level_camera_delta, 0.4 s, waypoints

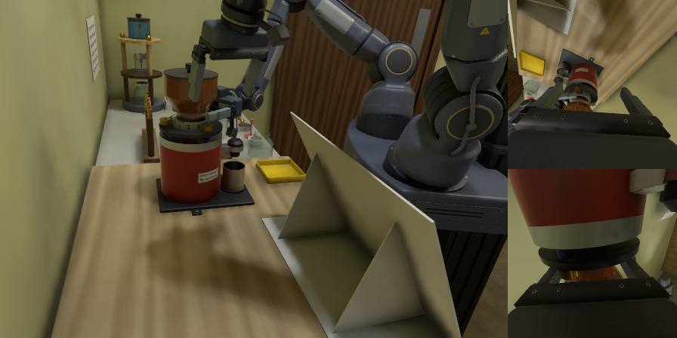R -125 248 829, -57 0 -82, 82 0 -57, 98. L -45 153 658, -20 95 24, -78 0 -63, 110. Base. Camera 470, 3 42 91, 100 -7 0

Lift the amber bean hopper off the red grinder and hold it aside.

R497500495501500500494 L500500500 B500500500
